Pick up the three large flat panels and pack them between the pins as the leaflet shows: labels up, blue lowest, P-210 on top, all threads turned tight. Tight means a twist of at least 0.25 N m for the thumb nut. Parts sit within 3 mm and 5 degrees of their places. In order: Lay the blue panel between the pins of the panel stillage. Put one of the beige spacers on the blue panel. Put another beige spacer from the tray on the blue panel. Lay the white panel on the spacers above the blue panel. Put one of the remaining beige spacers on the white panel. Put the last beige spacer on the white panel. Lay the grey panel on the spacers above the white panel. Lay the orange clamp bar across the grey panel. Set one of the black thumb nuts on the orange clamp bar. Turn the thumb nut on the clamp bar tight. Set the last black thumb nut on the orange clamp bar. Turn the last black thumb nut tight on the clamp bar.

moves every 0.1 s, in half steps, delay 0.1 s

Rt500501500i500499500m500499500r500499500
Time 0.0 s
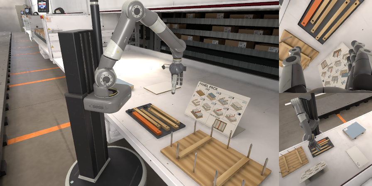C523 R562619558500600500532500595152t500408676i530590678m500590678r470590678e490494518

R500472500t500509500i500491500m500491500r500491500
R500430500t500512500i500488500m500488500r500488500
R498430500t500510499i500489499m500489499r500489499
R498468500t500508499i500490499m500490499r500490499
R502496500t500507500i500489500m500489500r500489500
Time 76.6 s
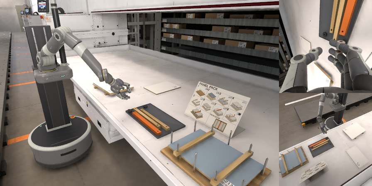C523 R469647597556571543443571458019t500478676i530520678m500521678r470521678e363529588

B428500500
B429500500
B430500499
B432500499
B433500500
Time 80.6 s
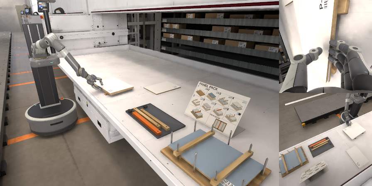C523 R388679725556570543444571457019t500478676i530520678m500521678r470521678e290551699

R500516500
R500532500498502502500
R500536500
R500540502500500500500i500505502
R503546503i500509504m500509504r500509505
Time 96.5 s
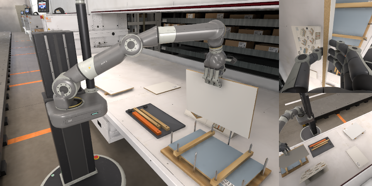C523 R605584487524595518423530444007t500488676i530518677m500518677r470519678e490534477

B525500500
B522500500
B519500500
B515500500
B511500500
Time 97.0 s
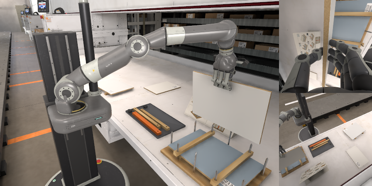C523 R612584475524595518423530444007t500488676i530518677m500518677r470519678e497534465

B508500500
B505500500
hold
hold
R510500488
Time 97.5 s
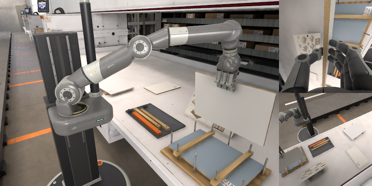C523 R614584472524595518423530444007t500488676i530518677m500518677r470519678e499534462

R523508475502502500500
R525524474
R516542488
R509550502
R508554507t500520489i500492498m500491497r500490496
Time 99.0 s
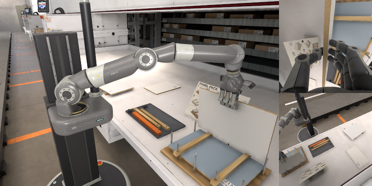C523 R621608470524595518422530445007t500488676i530519677m500519677r470519677e505547461

Rt500498500i500502500m500502500r500502500
Rt500497500i500503500m500503500r500503500
Rt500496500i500504500m500504500r500504500
Rt500484499i500512500m500512500r500512500
hold
hold
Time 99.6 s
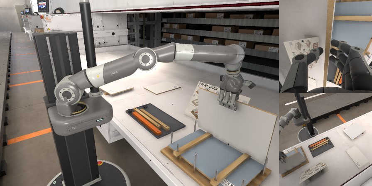C523 R621608470524595518422530445027t500477676i530528678m500528678r470528678e505547461

Rt500495500i500504500m500504500r500504500
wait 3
Ri500500501
Rt500499500
hold
R502500500i500499500r500499501
hold
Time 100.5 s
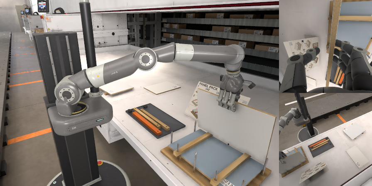C523 R621608470524595518422530445041t500469676i530534679m500534678r470534678e505547460

hold
hold
R487496525
R474492551r500498499
R469486564500500498500
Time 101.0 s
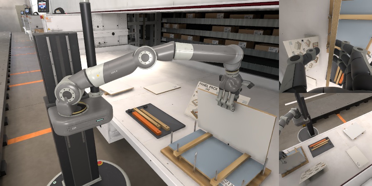C523 R619608473524595518422530445042t500469676i530534679m500534678r470534679e504545462

R471490555
R482496532500500498500i500499499m500497500
R492498510i500497499m500495500
R483500487503500495500i500496500m500495500
R466504477508500490500i500496500r500501500
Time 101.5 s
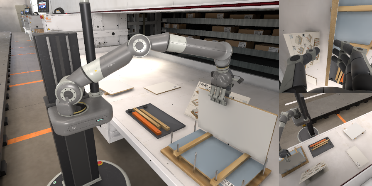C523 R614607483526595518423532445039t500469676i530532678m500531678r470533678e498533469

R454504467511500485500r500499500
R449510464511500483500m500498500r500497500
R443520461513500483500i500498500r500496500
R438526460514500481500m500498500
R440532458514500481500i500498500m500498500
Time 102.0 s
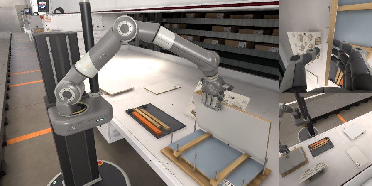C523 R601610473540587528429549450037t500469676i530530678m500529678r470530678e484513461

R443536461513500483500
R447538462511500485500m500498500
R451538463511500485500i500497500m500497500e477490429
R454540465511500485500r500499500e483500432
R454548465510498488500i500496499e489508429
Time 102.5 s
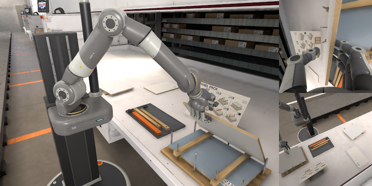C523 R586621463554576537438565456037t500469676i530530679m500530679r470530678e473505442

R454558465506498491500r500498500e495518421
R456564468505500495500m500496499
R459562472503500497500
R473542481i500496498
R490514492m500496498
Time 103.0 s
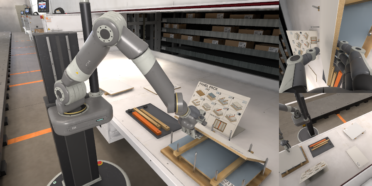C523 R574637455558571540442571460037t500469676i530530679m500529679r470530678e472510423

Ri500495498r500497499
hold
R498498500
R495510497i500496499
R491524494
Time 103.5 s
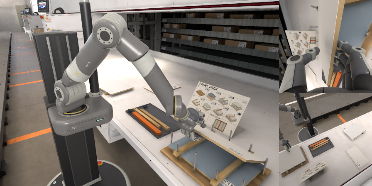C523 R574638454558571541442571459036t500469676i530529678m500528678r470529678e473512421

R490532492r500498500
R490532492
R490532492
R490532492
R490536492
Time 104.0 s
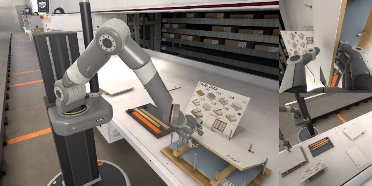C523 R571648452558571541442571459036t500469676i530528678m500528678r470528678e476516416

R492538493
R495542495i500496500
R498548498
R498548500r500498499
R496546501
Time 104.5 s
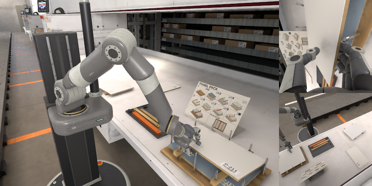C523 R570660451558571541442571459036t500469676i530529678m500529678r470529678e481524413

R496540501
R498534498m500496500
R495524497
R493520497i500497499
R495518497
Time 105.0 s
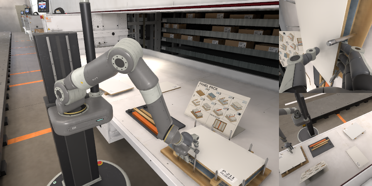C523 R569670450558570541442571460035t500469676i530527678m500528678r470528678e486532412

R495516497
R486508491m500499499r500499500
R474500483i500499499
R469498478
R469498478500500500500i500500499m500500499r500500501
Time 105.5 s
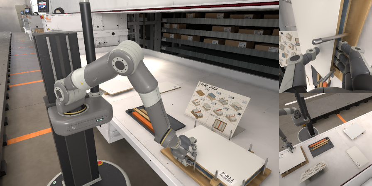C523 R565673448558571541442571460034t500469676i530527678m500527678r470527678e487534411

R472486482m500501500
R476470485i500501500r500501500e471472488
R487474495i500502501
R496492499
hold
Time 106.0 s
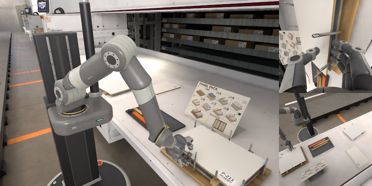C523 R559669444558571541442571460035t500469676i530528678m500528678r470528678e481529408

hold
R488462492
R481426488498498500500t500504500i500496500m500497500r500496500
R485410495493490497500t500503500i500499500m500499500r500498500
R499416513485480495500t500509498i500496499m500496499r500495499
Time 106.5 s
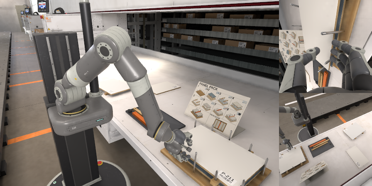C523 R557658442558571540443570458032t500471676i530527678m500526678r470527678e476522409

R509438533468458493500t500501500i500499500m500500501r500499500
R513462550453440490500t500507498i500496499m500496499r500496499
R514484556446432487500t500499501i500499501m500499501r500500501
R514494556446428487500t500503500i500499500m500499500r500498500
R514498554448428489500t500497502i500501501r500501501
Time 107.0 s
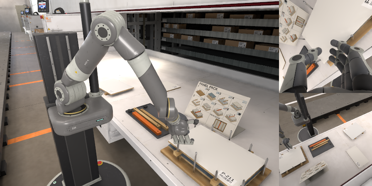C523 R559647453546581537481549415025t500476675i530524678m500524678r470524678e471509423

R514498556450426488500t500498501
R512498557455424489500r500501500
R512498557458422493500
R514498556458422495500
R512500557460420496500
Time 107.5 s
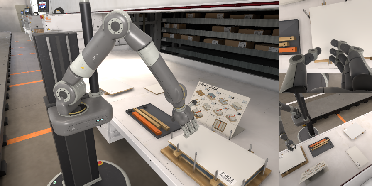C523 R563646469531591527551508414026t500474676i530525678m500524678r470524678e477508445

R512500555463418500500
R514500554467418501500
R514498556470416502500
R512498557472416504500
R514500556477416507500
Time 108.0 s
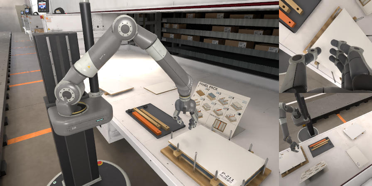C523 R566646484514598515597489478026t500474676i530525678m500524678r470524678e482512462

R514500554479416509500e530538536
R514500554479414509500
R511500553479420509500
R507500531487452507500
R503500512497484503500
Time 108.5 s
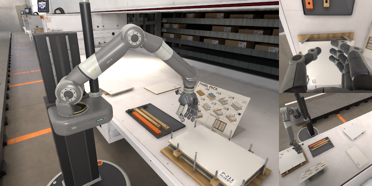C523 R569647498500600500584500554026t500474676i530525678m500524678r470524678e490522472

hold
hold
hold
B495500500
B485500500
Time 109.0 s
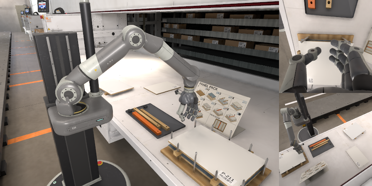C523 R569647499500600500583500556026t500474676i530525678m500524678r470524678e491524473

B474500500
B464500500
B455500499
B447500499
B441500499
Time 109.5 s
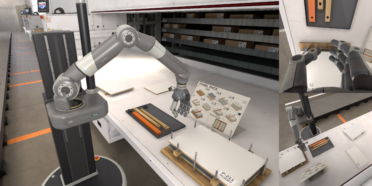C523 R559647514500600500583500555026t500474676i530525678m500524678r470524678e482524486

B437500499
B435500499
B434500499
B435500499
B439500499
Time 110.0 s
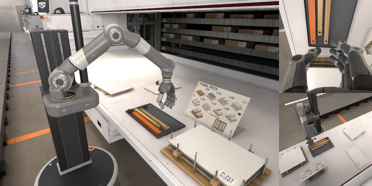C523 R541647543500600500583500555026t500474676i530525678m500524678r470524678e464523515

B445500499
B451500499
B459500499
B468500500
B479500500
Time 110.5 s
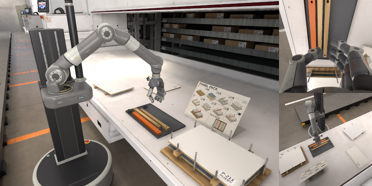C523 R526646566500600500584500555026t500474676i530525678m500524678r470524678e448523539

B490500500
hold
hold
hold
R500538500503500495500
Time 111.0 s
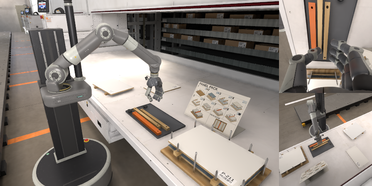C523 R524647569500600500584500555026t500474676i530525678m500524678r470524678e445523544

R502578502505500493500
R502594502506500491500
R503590503506500489500
R500588502506500489500
R500586502506500491500
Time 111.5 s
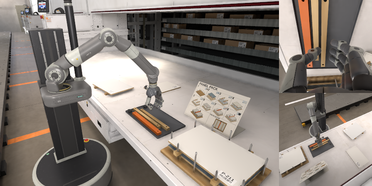C523 R525667569507600504583492555027t500474676i530525678m500524678r470524678e450531543

R500572500507500492500
R500550500
R500536500501500496500
R502530502
R509518506
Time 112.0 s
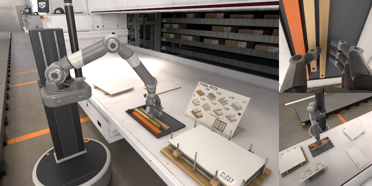C523 R525683570511599507583487554027t500474676i530525678m500524678r470524678e455540543

R519504510
R512486508498500502500t500499500
R500472502497500507500
R498478498492500512500
R498496498488500519500
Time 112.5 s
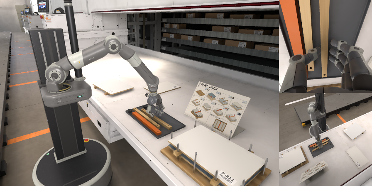C523 R527681571508600505583490554027t500474676i530525678m500524678r470524678e456542544

R498506500491500514500
R500502500495500505500
hold
hold
R502514500502496500500t500498500i500501500m500502500r500502500
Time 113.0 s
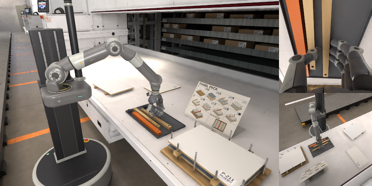C523 R527681571500600499584500555027t500473676i530525678m500524678r470524678e457546548

R504528501502492500500
R504536501500494500500
R500532502
R498518500
hold
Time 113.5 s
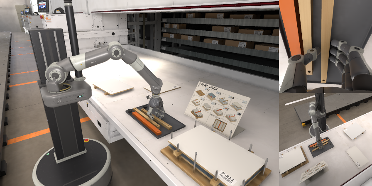C523 R528689571500600500581500558031t500472676i530526678m500526678r470526678e459552548

hold
Rt500504500i500495500m500497500r500496500
Rt500505500m500496500r500495500
Rt500505500i500494500m500496500r500495500
Rt500505500i500494500m500496500r500495500
Rt500499500i500499499m500496500r500499500
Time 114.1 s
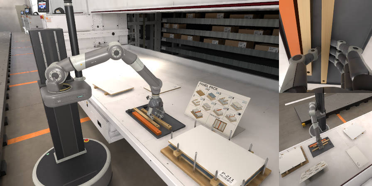C523 R528689571500600500581500558024t500475676i530522679m500522678r470522678e459552548

Rt500502499i500498499m500501500
Rt500510497i500494498m500497499r500495498
Rt500518493i500490497m500493497r500491497
Rt500522491i500487496m500489496r500488496
hold
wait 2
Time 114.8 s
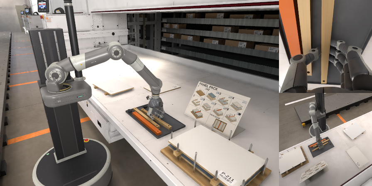C523 R528689571500600500581500558020t500477675i530520678m500521677r470521678e459552548

R500464500
R500428500
R502410498500504500500
R503416493500510502500
R509422484500528502500
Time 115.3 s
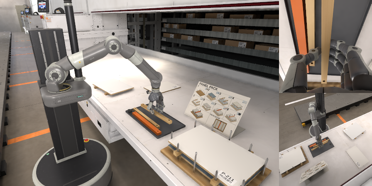C523 R528674571500600500583500556020t500477675i530520678m500521677r470521678e456543547

R513430475500546500500
R515446472500554500500
R516460472500556502500
R518470472498558502500
R518474472498558500500
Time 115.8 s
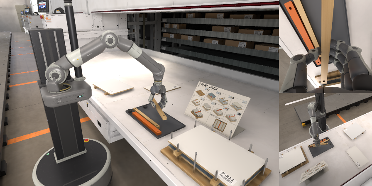C523 R532659564500600500599500514020t500477675i530520678m500521678r470521678e452534545

R516478472500558500500
R516478470500558500500e496498509
R516478470500556500500
R516478472500556500500
R516478470500556500500
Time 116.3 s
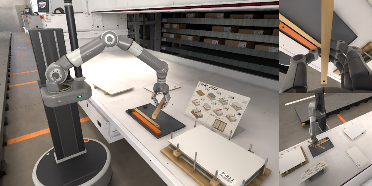C523 R536653556500600500591500459020t500477675i530520678m500521678r470521678e451534547

R516478470500556500500
R516478472500556500500
R516480472498552500500
R508488482498532500500
R503494495500510500500
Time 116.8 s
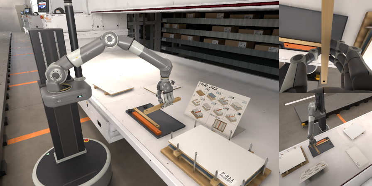C523 R541647548500600500559500420020t500477675i530520678m500521678r470521678e452535547

R500498500
hold
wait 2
B501500500
B507500500
R500498500500502500500 B515500500
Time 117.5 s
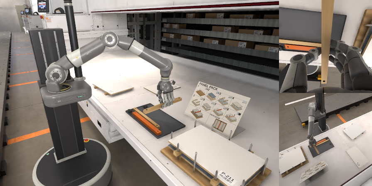C523 R541647548500600500558500419020t500477675i530520678m500521678r470521678e452535547

B522500500
R500500498 B529500500
B536500500
B543500500
B549500500
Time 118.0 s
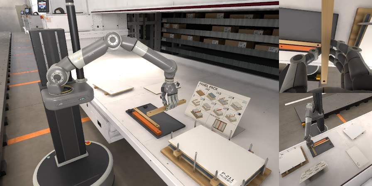C523 R548647537500600500557500418020t500477675i530520678m500521678r470521678e459535536

B554500501
B559500501
B563500500
B566500500
B568500501
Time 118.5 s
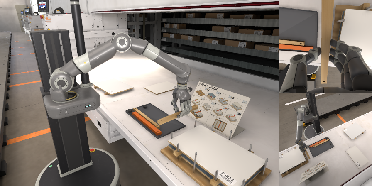C523 R564647511500600500558500418020t500477675i530520678m500521678r470521678e475535510

B569500501
B570500500
B571500500
B570500500
B568500501
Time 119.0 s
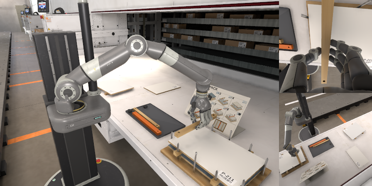C523 R585647479500600500558500418020t500477675i530520678m500521678r470521678e496535478

B565500501
B562500500
B557500500
B552500500
B547500500
